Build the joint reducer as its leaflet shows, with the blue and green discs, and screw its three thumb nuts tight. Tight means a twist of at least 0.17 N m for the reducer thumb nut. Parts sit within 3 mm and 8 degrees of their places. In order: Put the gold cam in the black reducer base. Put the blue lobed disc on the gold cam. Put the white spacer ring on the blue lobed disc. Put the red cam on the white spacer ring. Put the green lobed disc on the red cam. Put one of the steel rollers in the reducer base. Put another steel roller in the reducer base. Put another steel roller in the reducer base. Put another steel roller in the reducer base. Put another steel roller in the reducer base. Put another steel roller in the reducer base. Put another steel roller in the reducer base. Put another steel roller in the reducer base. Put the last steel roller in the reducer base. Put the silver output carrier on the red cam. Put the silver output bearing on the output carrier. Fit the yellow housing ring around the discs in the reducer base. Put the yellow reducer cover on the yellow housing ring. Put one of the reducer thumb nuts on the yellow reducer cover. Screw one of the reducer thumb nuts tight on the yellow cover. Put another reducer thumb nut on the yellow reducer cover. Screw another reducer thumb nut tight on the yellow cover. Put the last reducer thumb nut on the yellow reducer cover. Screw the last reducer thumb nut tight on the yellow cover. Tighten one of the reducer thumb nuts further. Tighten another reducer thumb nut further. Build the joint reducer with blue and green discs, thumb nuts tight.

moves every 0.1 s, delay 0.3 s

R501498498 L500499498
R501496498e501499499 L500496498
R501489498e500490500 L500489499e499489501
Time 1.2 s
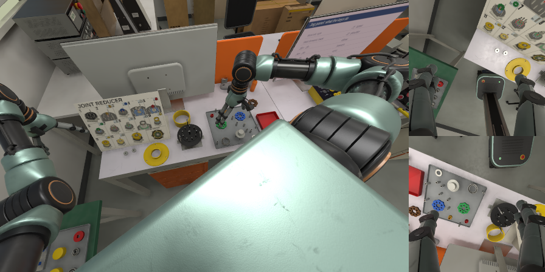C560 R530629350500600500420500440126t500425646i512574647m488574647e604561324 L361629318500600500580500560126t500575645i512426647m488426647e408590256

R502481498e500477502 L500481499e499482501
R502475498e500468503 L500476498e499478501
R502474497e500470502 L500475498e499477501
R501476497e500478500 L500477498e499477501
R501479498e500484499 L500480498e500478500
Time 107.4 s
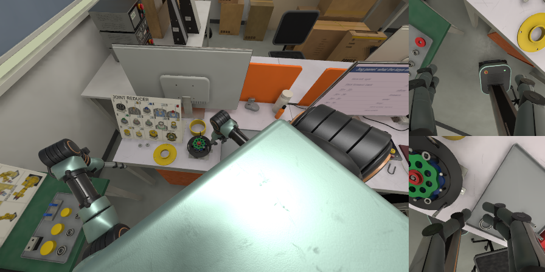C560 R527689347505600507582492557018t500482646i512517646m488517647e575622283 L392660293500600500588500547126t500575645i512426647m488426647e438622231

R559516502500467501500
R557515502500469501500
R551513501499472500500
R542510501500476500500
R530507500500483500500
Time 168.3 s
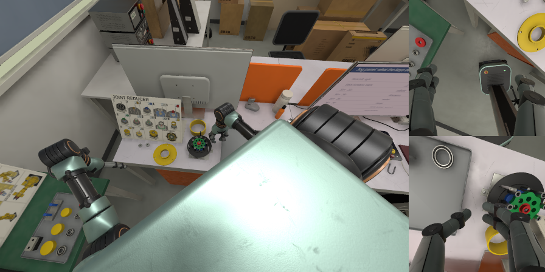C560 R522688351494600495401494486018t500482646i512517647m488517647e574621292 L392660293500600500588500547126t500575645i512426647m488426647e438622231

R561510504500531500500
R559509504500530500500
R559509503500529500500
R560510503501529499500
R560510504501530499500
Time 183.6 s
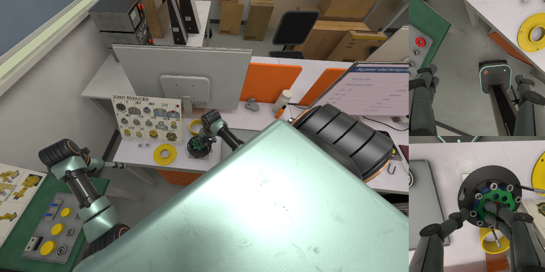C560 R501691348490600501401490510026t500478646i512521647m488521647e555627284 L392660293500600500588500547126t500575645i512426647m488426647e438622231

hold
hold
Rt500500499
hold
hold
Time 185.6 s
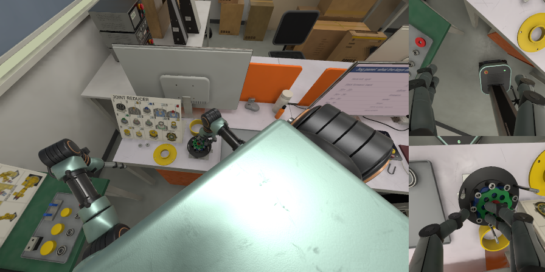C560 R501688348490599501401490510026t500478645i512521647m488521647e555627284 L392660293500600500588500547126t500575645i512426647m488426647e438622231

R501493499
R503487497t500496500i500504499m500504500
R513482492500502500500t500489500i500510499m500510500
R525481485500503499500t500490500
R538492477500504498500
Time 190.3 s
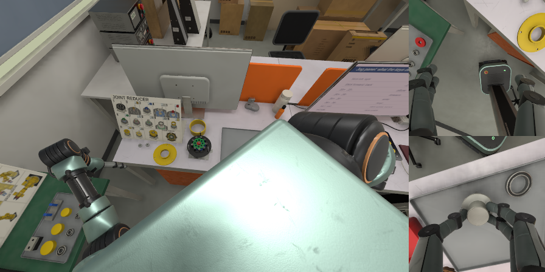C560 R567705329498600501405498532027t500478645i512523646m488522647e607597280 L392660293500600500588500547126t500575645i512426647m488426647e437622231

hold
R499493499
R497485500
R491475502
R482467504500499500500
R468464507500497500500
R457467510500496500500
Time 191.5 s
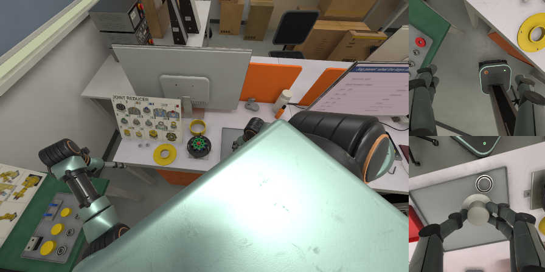C560 R545684335498600501404498527026t500479645i512523646m488521646e602602287 L391660293500600500588500547126t500575645i512426647m488426647e437622231

R446475514500496500500
R448476513500496500500
R448478513500495500500
R447489513500495500500
R452505512500496500500
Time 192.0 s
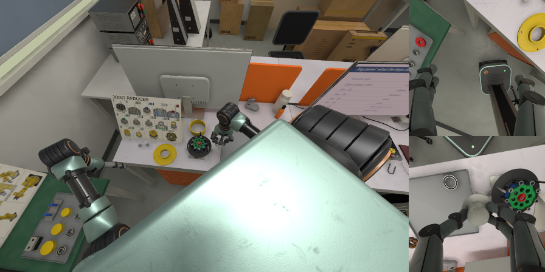C560 R519673342498600500402498519026t500479645i512523646m488521646e576621286 L392660293500600500588500547126t500575645i512426647m488426647e438622231

R466521508
R484531503501499500500
R497527500
R501517499
R502508499
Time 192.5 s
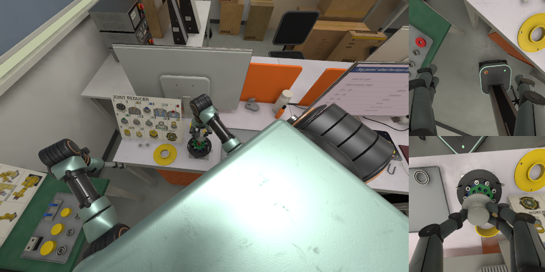C560 R494672349498600499401498512026t500479645i512523646m488521646e543627287 L392661293500600500588500547126t500575645i512426647m488426647e438622231

R501502499
hold
hold
R500499499500499501500
R500500499500496501500
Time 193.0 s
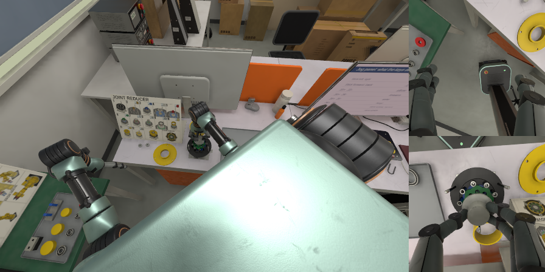C560 R492681349498600500401498512026t500479645i512523646m488521646e541628286 L392660293500600500588500547126t500575645i512426647m488426647e438622231

R499501499500494500500
R499503499
R500504499
R501504499500501500500
R501504499500502500500
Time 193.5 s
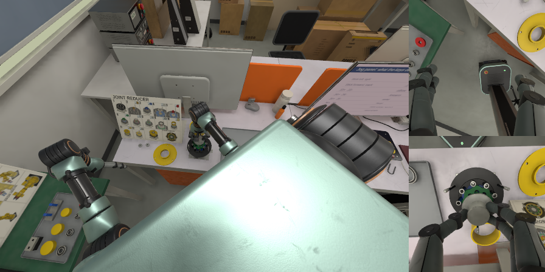C560 R492682349497600500400498507026t500479645i512523646m488521646e541628286 L392660293500600500588500547126t500575645i512426647m488426647e438622231

R501504499500502500500
R501504498500502500500
R501504498
R501504499
R500504499
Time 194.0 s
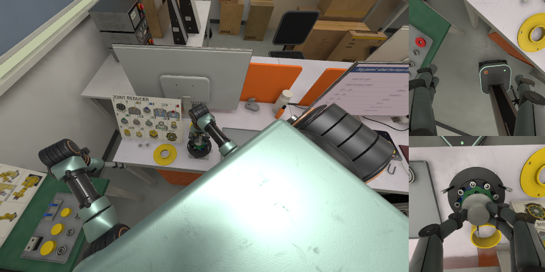C560 R492684349498600499400498508026t500479645i512523646m488521646e541628286 L392660293500600500588500547126t500575645i512426647m488426647e438622231

R500504499
R500503499
R500503500
hold
R500499499
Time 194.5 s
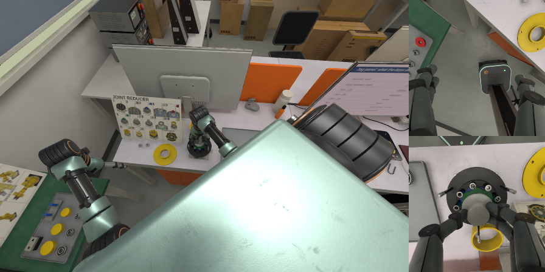C560 R492688349498600499400498509026t500479645i512523646m488521646e541628286 L392660293500600500588500547126t500575645i512426647m488426647e438622231

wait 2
Rt500507498i500494499m500494499
Rt500500501i500499500m500499500
Rt500499500i500501500m500501500
Rt500498500i500503500m500503500
Rt500497499i500504500m500504500
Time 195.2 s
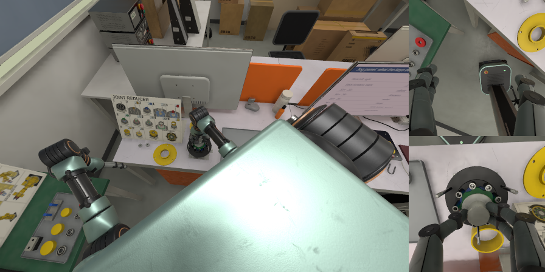C560 R492689349498600499400498509027t500478645i512523646m488521646e541628286 L392660293500600500588500547126t500575645i512426647m488426647e438622231

Rt500496500i500504500m500504500
Ri500501500
Rt500497500i500501500m500502500
hold
hold
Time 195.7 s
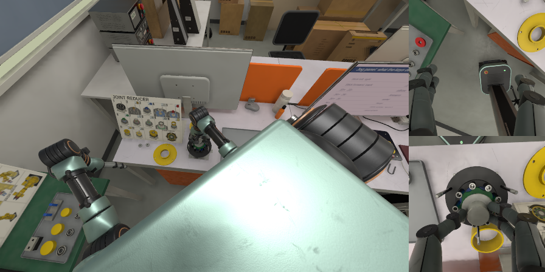C560 R492688349498600499400498509035t500474645i512527647m488526647e541628286 L392660293500600500588500547126t500575645i512426647m488426647e438622231

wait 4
R501495499
R501490499
R501481499t500492500i500508500m500509500
R502468498t500489500i500511500m500512500
R513469493500501500500t500490500i500510500
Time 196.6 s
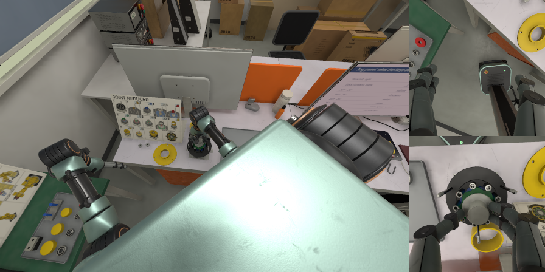C560 R492687349498600499400498509039t500471645i512528647m488527647e541628286 L392660293500600500588500547126t500575645i512426647m488426647e438622231

R532482485500502500500
R547497480500503500500
R552509478500503500500
R552515477500503500500
R551516477500503500500
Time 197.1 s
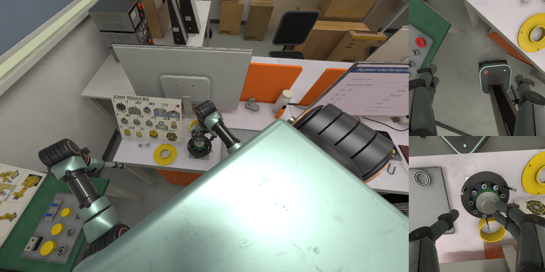C560 R502676345498600500401498511061t500460645i512538647m488539647e550628284 L392661293500600500588500547126t500575645i512426647m488426647e439622231

R552516477500503499500
R551516477500503499500
R544523479500503500500
R536535483500503500500
R524541489
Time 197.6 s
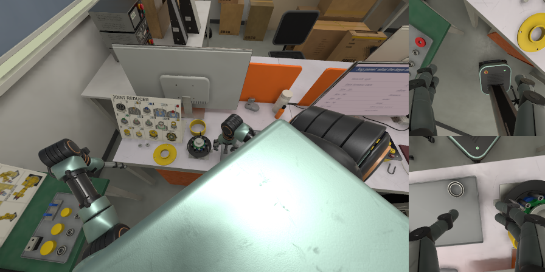C560 R532685332499600501402498517062t500460645i512539647m488539647e590614278 L392660293500600500588500547126t500575645i512426647m488426647e438622231

R509541495
R501533499
R499522499
R500511499
hold
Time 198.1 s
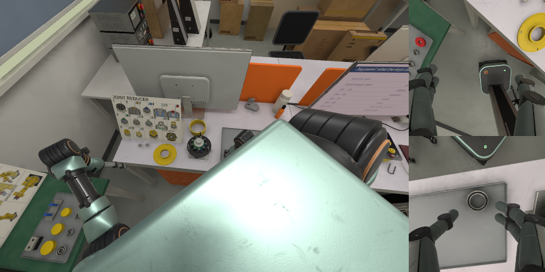C560 R543704327498600500402498520062t500460645i512539647m488539647e592612273 L391660293500600500588500547126t500575645i512426647m488426647e437622231

hold
R500499498
hold
R500501499
R499505499
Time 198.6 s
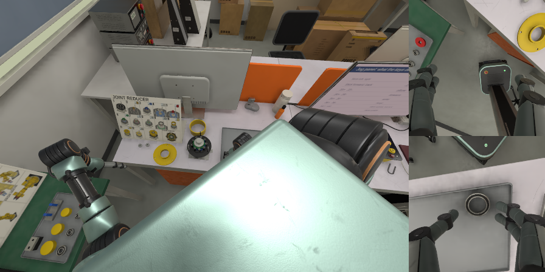C560 R543708328498600500402498520062t500460645i512539647m488539647e588615271 L392660293500600500588500547126t500575645i512426647m488426647e437622231

R499510499
R500515498
R500514499
R499510499
R500506499
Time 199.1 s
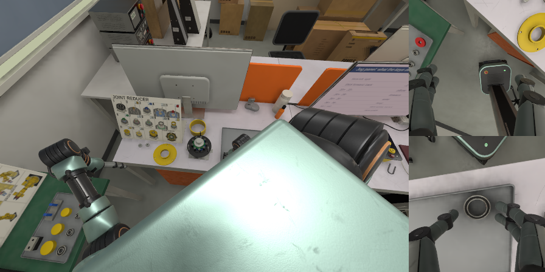C560 R543712327499600500402499520062t500460645i512539647m488539647e586617271 L392660293500600500588500547126t500575645i512426647m488426647e438622231

hold
hold
Rt500504500i500496500m500496500
Rt500505500i500495500m500495500
Ri500495500
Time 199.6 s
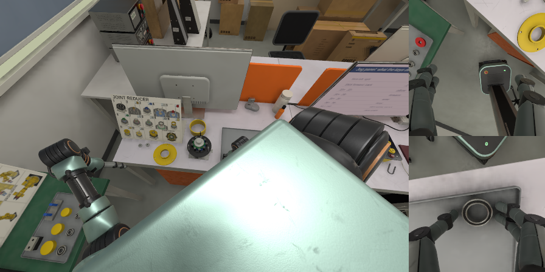C560 R543716327499600500402499520062t500460645i512539647m488539647e583618271 L392660293500600500588500547126t500575645i512426647m488426647e438622232

Rt500505500i500495500m500495500
Rt500505500i500495500m500495500
Rt500505500i500495500m500495500
Rt500505500i500495500m500495500
Rt500501500i500495500m500495500
R500501499500500501500t500503499i500498499m500498499
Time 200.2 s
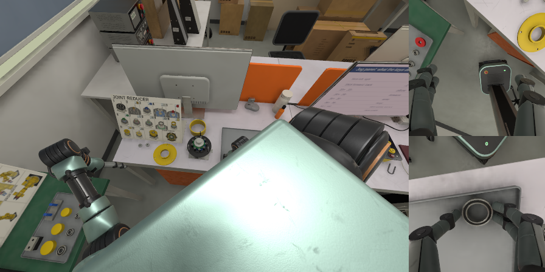C560 R543716327499600500402499520052t500464645i512533647m488533647e583618271 L392661293500600500588500547126t500575645i512426647m488426647e438622231

Rt500507499i500496499m500496499
Rt500512497i500493498m500493498
Rt500513498
Ri500492499m500492499
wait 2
R500495500i500492498
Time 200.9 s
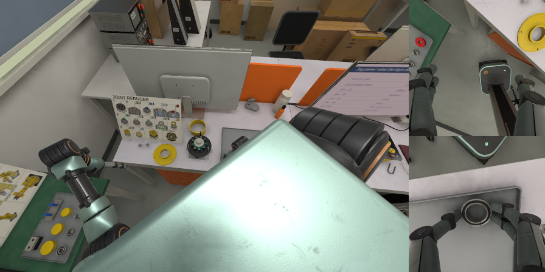C560 R543716327499600500402499520046t500467645i512529646m488530646e583618271 L392660293500600500588500547126t500575645i512426647m488426647e437622231

R500488499
R500475499
R500464499
R500452500
R498447500
R484453505
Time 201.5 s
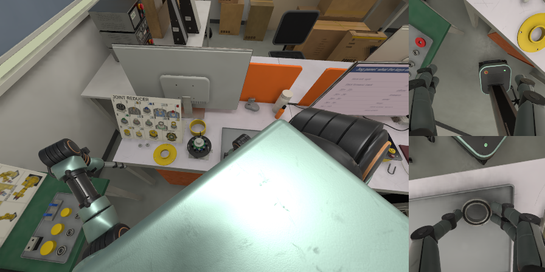C560 R542707327498600501402498520046t500467645i512530646m488530647e590615271 L392660293500600500588500547126t500575645i512426647m488426647e438622231

R469461512
R456475518
R450486520499500500500
R446489521
R448490521
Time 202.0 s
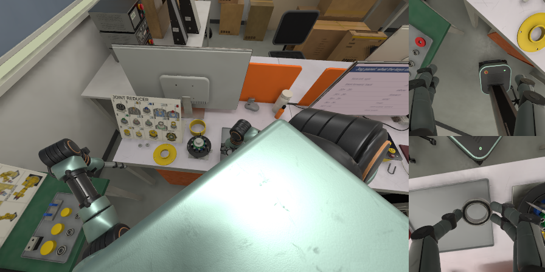C560 R533685331498600501402498520046t500467645i512530646m488530647e594611277 L391660293500600500588500547126t500575645i512426647m488426647e437622231

R448490521
R450490520499500500500
R455493518
R464498515500499501500
R478503509
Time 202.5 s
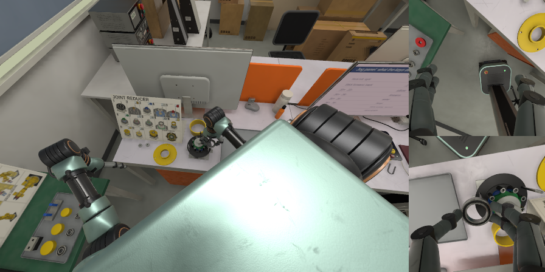C560 R505680343498600499402498520046t500467645i512530646m488530647e560627281 L392660293500600500588500547126t500575645i512426647m488426647e438622231

R490506504
R497505500
hold
hold
hold
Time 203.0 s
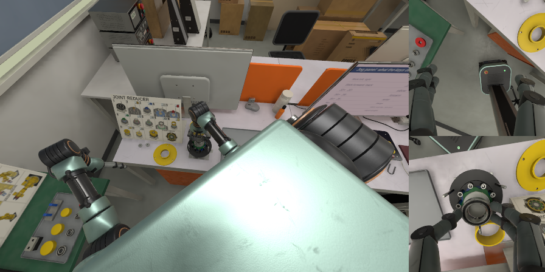C560 R492681349497600498402498519046t500467645i512530646m488530647e542628286 L392660293500600500588500547126t500575645i512426647m488426647e438622231

hold
R501500500
R501502500501500499500
R501503500
R500504499
R500504499
